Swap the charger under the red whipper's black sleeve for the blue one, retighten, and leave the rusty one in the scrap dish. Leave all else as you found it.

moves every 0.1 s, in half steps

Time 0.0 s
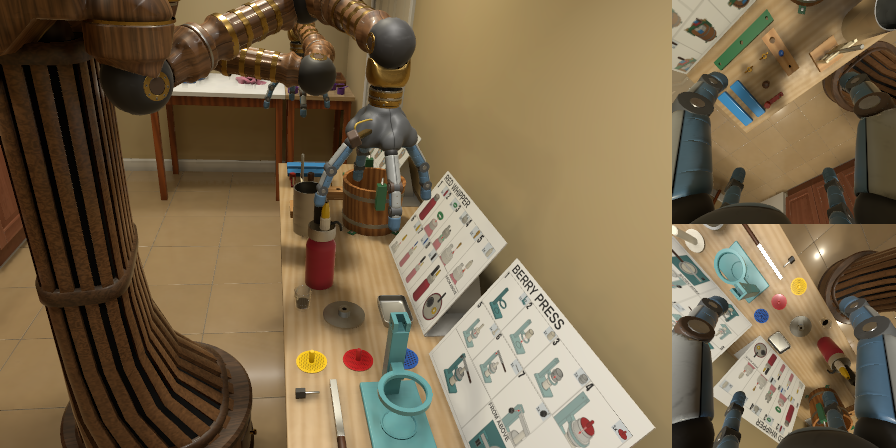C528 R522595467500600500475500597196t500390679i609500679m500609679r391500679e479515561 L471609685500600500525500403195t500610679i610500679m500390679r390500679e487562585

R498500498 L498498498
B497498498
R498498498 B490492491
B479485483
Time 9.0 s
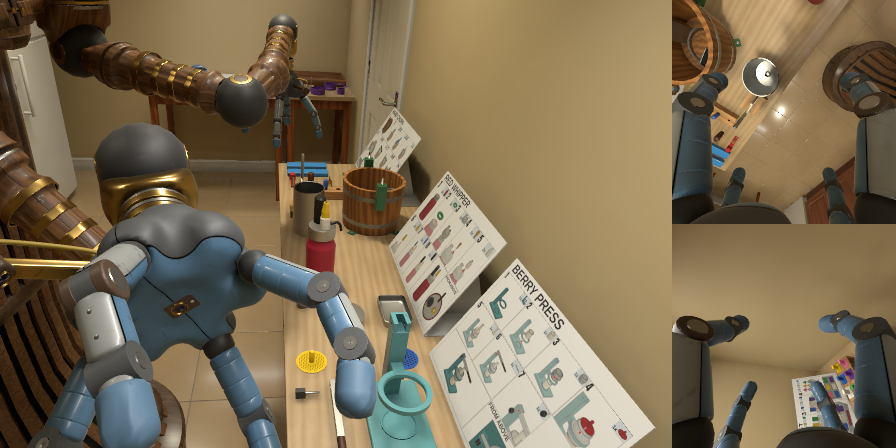C528 R485555294541520411533587536135t500423679i577500679m500577679r423500679e427623413 L464609605500600500495500400195t500610679i610500679m500390679r390500679e451562505

Re469520454
Re469516454
Re471514455
Re471514455
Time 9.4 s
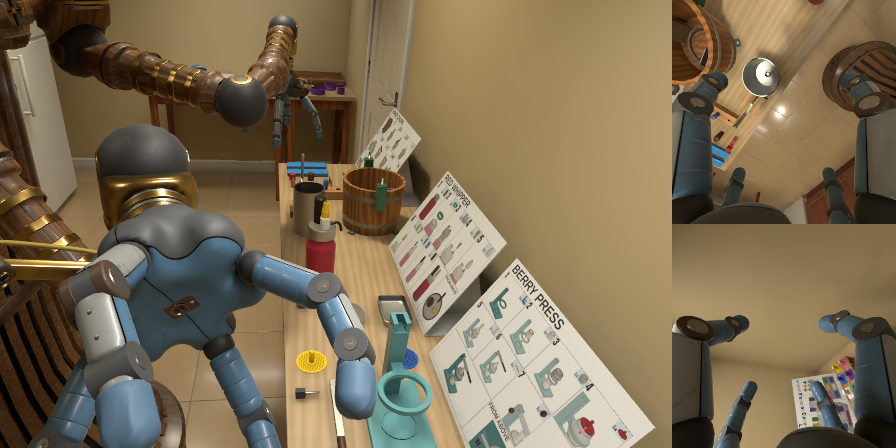C528 R485555294541520411533587535135t500423679i577500679m500577679r423500679e420627402 L464609605500600500495500400195t500610679i610500679m500390679r390500679e451562505

Re478508466
hold
hold
hold
hold
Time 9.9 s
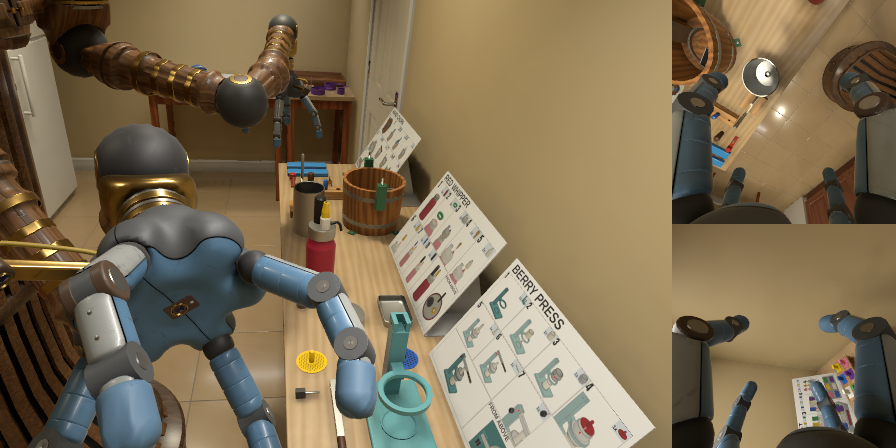C528 R485555294542520411533587536135t500423679i577500679m500577679r423500679e417628398 L465609605500600500495500400195t500610679i610500679m500390679r390500679e451562505

hold
R495514530493490499500 L502498488500510500500t500495500i495500500m500505500r505500500e494478481
R494532561486480497500 L507500475500520500500t500490500i490500500m500510500r510500500e489456466
R494540576483474494500e416576538 L510498470500524500500t500489500i488500500m500512500r512500500e486450465
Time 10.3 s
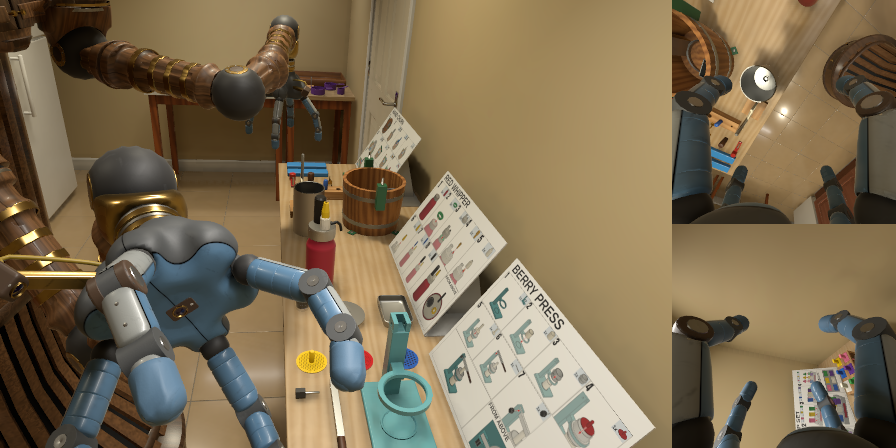C528 R485560302551514415531589533135t500423679i577500679m500577679r423500679e411635401 L466609601500600500485500401184t500602679i602500679m500398679r398500679e450557502

R492538583481472495500 L509496473500524500500t500491500i489500500m500511500r511500500e484454465
R493534574481474497500 L506498478500520500500t500494500i489500500m500511500r511500500e488472475
R495528562487480499500 L504502483500516500500t500495500i489500500m500511500r511500500
R496522555487482499500e431532517 L507500486500514500500t500494500i489500500m500511500r511500500
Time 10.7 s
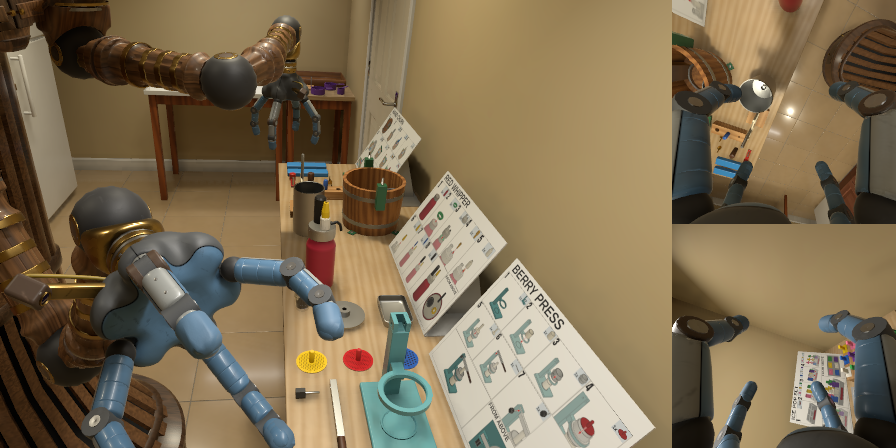C528 R484567317565503424527592527135t500423679i577500679m500577679r423500679e394649408 L468609596500600500471500404161t500593679i588500679m500412679r412500679e447551496

R498512544488484498500e432522492 L506500489500510500500t500493500i489500500m500511500r511500500
R496500523493490499500e450510471 L500500494500506500500t500492500i489500500m500511500r511500500
R496498512e462504459 L497500497t500492500i488500500m500512500r512500500
R498502512497496499500e462504459 L499498498499502498500t500491500i488500500m500512500r512500500
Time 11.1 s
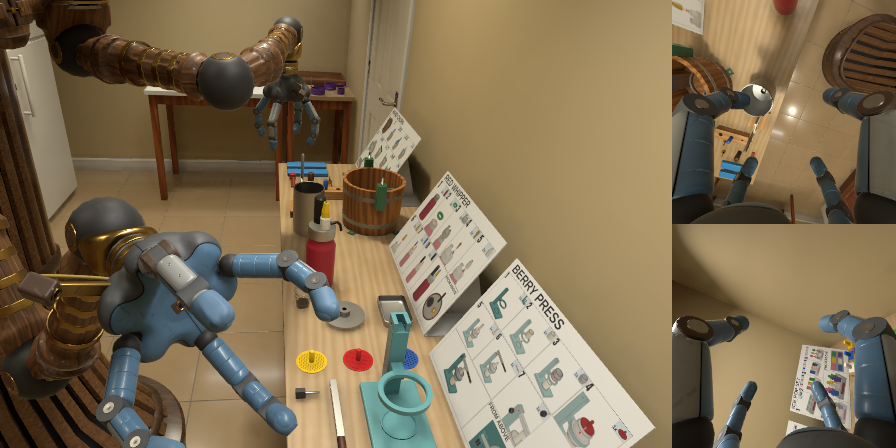C528 R484568322569499428527593524135t500423679i577500679m500577679r423500679e382652404 L468609594500600500467500406136t500582679i573500679m500427679r427500679e446550494

R496510512498496501500e460504464 Lt500491500i488500500m500512500r512500500
R496508512498496501500e466502468 L498500501500502500500t500491500i488500500m500512500r512500500
R496500512497496499500e473500470 L500500500500504500500t500491500i488500500m500512500r512500500
R498498512497494499500e475498469 L499500498t500490500i488500500m500512500r512500500
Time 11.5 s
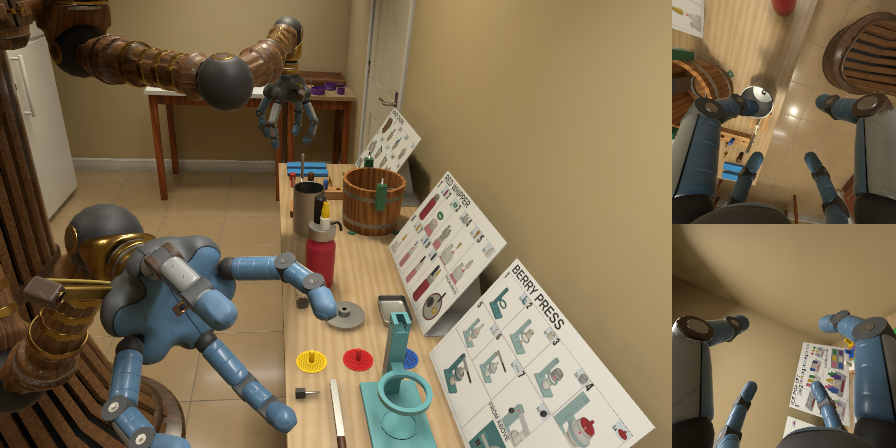C528 R484569325571498429526594523135t500423679i577500679m500577679r423500679e374652397 L469609594500600500464500407110t500570679i559500679m500441679r441500679e445550494

R498502512e474496472 L499498498500502500500t500488500i488500500m500512500r512500500
R496506512498496501500e473496474 L497498499500502500500t500488500i487500500m500513500r513500500
R496504512498496501500e476496477 L498500501500502500500t500488500i487500500m500513500r513500500
R496500512498496501500e480496478 L500500500500502500500t500487500i494500500m500506500r506500500
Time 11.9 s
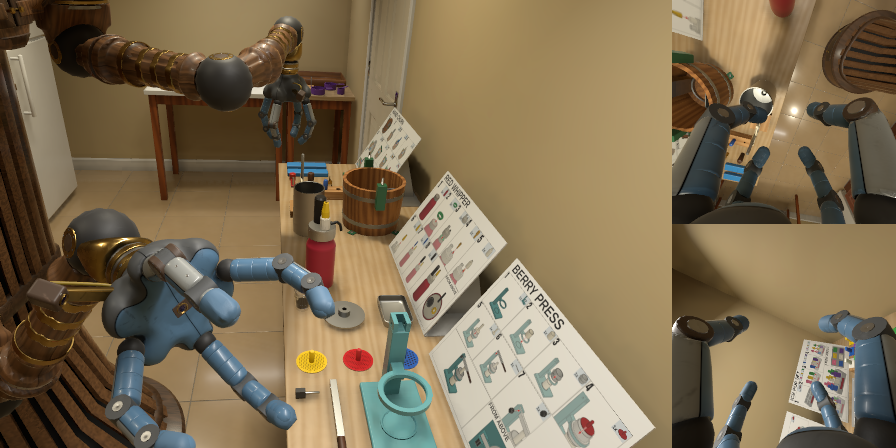C528 R484571327573497431525594523135t500423679i577500679m500577679r423500679e368652391 L469609593500600501463501407079t500555679i544500679m500456679r456500679e445550493

R496498512498496501500e481496480 L499500498500504500500t500487500i494500500m500506500r506500500
R498500512498496501500e481496480 L499500498t500487500
R498502512498496501500e479496480 L498498501498502501500t500493498i487500496m500513496r513500496
R496502512497496499500e481498484 L498498501t500498500i499500500m500501500r501500500
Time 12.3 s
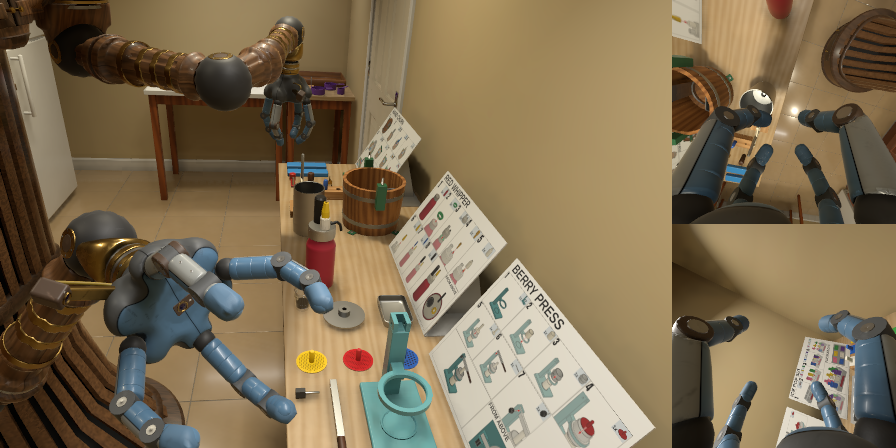C528 R484572329574496433525594522135t500423679i577500679m500577679r423500679e363651388 L469609592499600500461500408056t500541678i535500677m500465677r465500677e445550493

R496502512497496499500e484498487 L500500500499502498500t500499500
R498502512498496501500e486496486 L499500498499504498500
R498502512498496501500e486496486 L497500499500504500500
R496504517496494500500e479496485 L499500498500504500500i501500500m500499500r499500500
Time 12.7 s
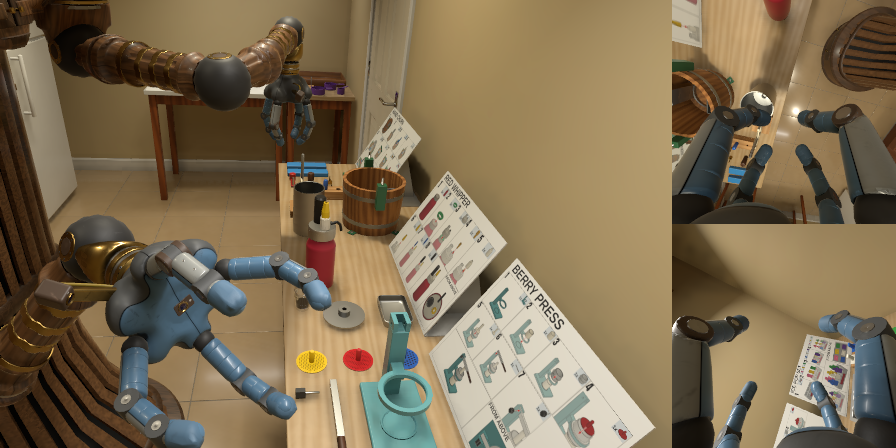C528 R484573331576495435524595520135t500423679i577500679m500577679r423500679e359651385 L470609592500600500459500409060t500540679i539500679m500461679r461500679e445550492

R495508530494492500500e461496479 L501500493500506500500
R495512541492488501500e453494480 L503498490500510500500
R494516545490486502500e451496485 L502498488500512500500
R496516545490486502500e454498488 L502500488500510500500
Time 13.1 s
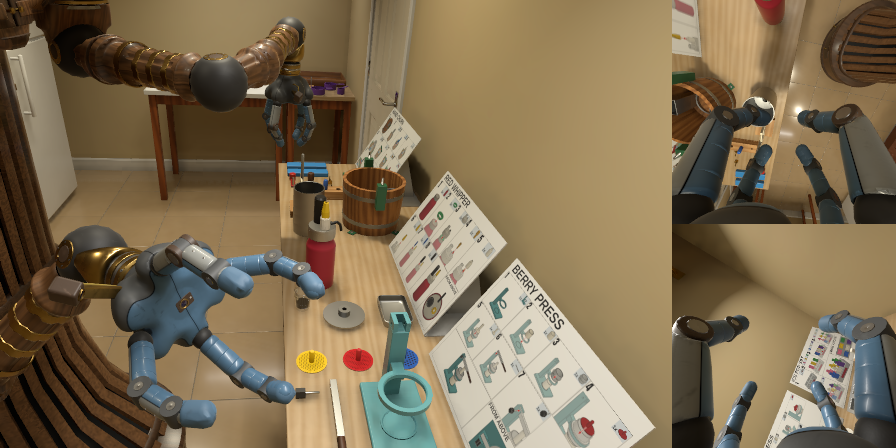C528 R484576340581491443522596516135t500423679i577500679m500577679r423500679e349651383 L471609589500600500452500412060t500540679i540500679m500460679r460500679e443550490

R497512536494488500500e466496490 L503500492500508500500
R497508525496492500500e477496492 L502500495500506500500
R497504520496494501500e484496491 L500500496500504500500
R497504520496494501500e484496493 L499500496499504498500
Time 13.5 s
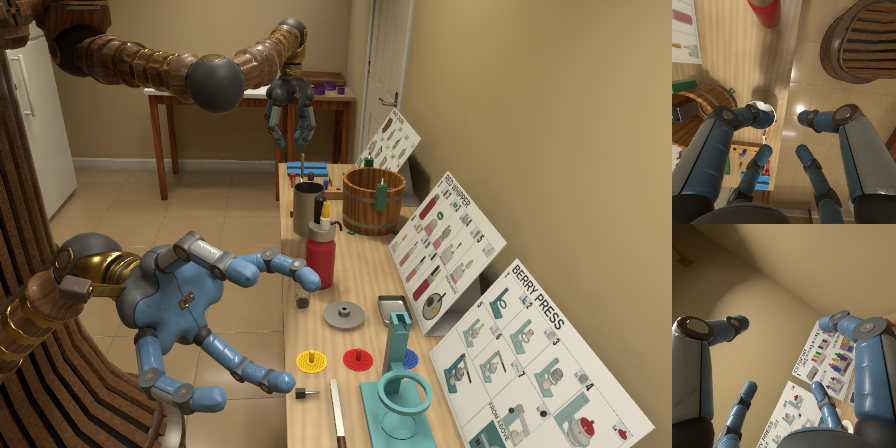C528 R484578345584489447521597513135t500423679i577500679m500577679r423500679e343651382 L471609587500600500449500414060t500540679i540500679m500460679r460500679e442550488

R496506521496494500500e483498496 L499498498499504498500
R496506521496494500500e484496491 L499498498500504500500
R497504520496494501500e484492487 L500500496500506500500
R498502522496494501500e480482467 L500500496500506500500
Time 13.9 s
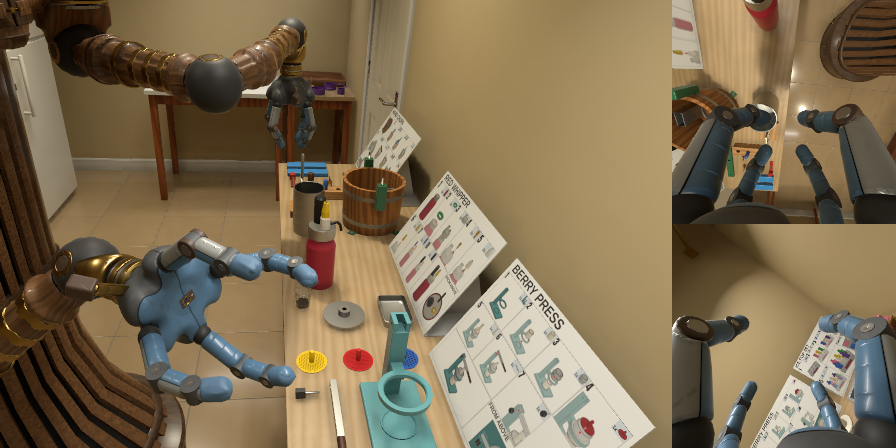C528 R483580350587487452520597511135t500423679i577500679m500577679r423500679e339650381 L472609586500600500445500417060t500540679i540500679m500460679r460500679e442550487

R498502522494494500500e468456425 L500500496500504500500
R497506520494494500500e460432395 L500498496500504500500
R494510528494490502500e460418389 L500498494500508500500
R494514539493488503500e465418402 L501500491498510501500
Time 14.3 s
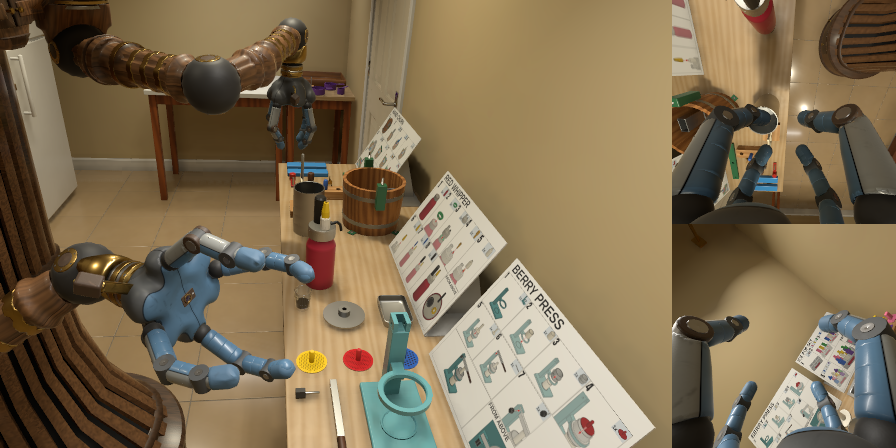C528 R483582356589486458519598507135t500423679i577500679m500577679r423500679e330637362 L472609584500600501441500420060t500540679i540500679m500460679r460500679e441550486

R494516545490486502500e474426424 L504500490498510501500
R498516548490486502500e481440443 L504500490499512498500
R497522562486482503500e486444449 L505500485499516498500
R493528580483476505500e490432444 L507500475500520500500
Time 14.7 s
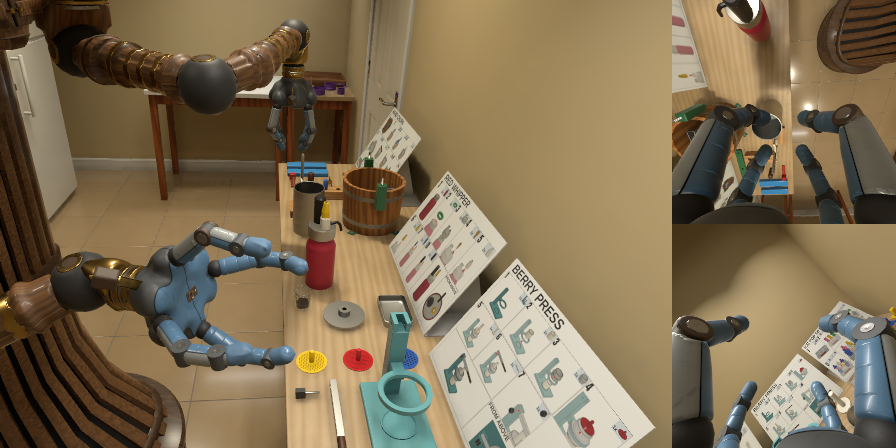C528 R483587369594483470517598500135t500423679i577500679m500577679r423500679e325624349 L474609580500600500432500427060t500540679i540500679m500460679r460500679e439550484

R493534591481474506500e502416435 L508498471500522500500
R495536595479474506500e521406429 L509498473500524500500
R493538595479474506500e543400429 L510500472500524500500
R494538597479474506500e563394432 L510502472500524500500
